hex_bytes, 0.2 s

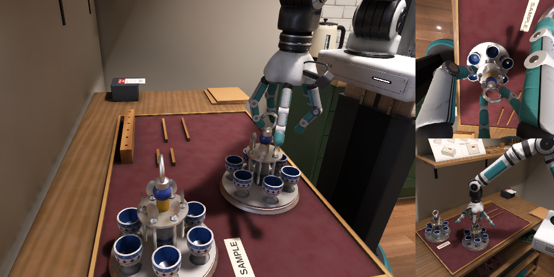R 166 237 558, 0 100 0, -82 0 57, 58, tips 0 -37 147, 112 -36 130, 21 36 147, -20 25 146, -112 -36 130. Base. Camera 431, 2 45 89, 100 -4 0

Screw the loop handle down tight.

77980C7887FE7F6379AA98008008008008008007F47F8802805810800800800800800800800
